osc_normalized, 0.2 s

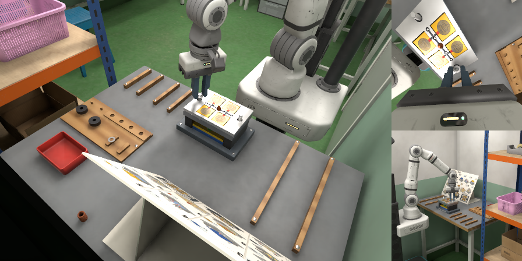R 394 -132 116, 0 0 -100, 87 -50 0, 18. Camera 850 153 545, -57 -36 -74, -58 81 6

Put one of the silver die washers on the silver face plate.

[0.002, -0.001, -0.027, 0.000, 0.000, 0.000, 0.99]
